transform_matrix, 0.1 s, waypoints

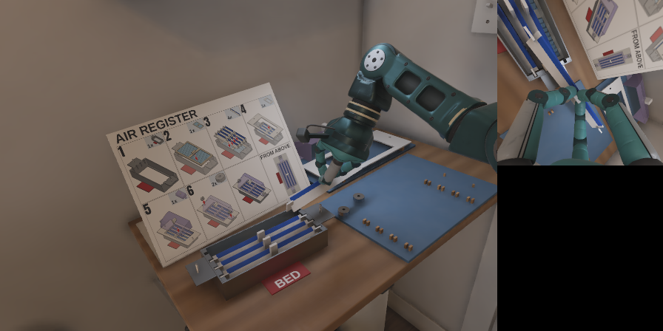R 441 78 133, 48 12 -87, 65 -71 26, 6, tips 0 -15 151, 3 1 150, -14 8 151. Base. Camera -96 422 525, 83 -27 -49, -37 -92 -12
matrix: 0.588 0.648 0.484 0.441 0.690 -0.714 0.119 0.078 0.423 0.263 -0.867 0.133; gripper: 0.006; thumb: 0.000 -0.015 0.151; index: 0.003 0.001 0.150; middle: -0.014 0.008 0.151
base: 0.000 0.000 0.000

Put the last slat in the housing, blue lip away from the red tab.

matrix: 0.653 0.593 0.470 0.449 0.638 -0.766 0.080 0.204 0.407 0.247 -0.879 0.133; gripper: 0.000; thumb: 0.000 -0.001 0.144; index: -0.008 -0.004 0.143; middle: 0.003 -0.003 0.141
base: 0.000 0.000 -0.001
